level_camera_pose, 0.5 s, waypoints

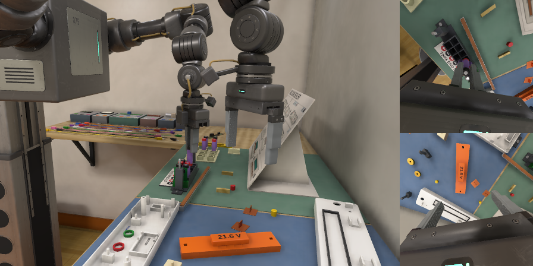R 97 145 507, 0 100 0, -47 1 88, 110. L -18 234 808, 0 100 1, 57 1 -82, 16. Camera 337, 1 23 97, 100 -3 0
R524536377500600500453501588110 L495558452500600501557501418016

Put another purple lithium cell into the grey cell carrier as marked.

L495561452500600500557500418010
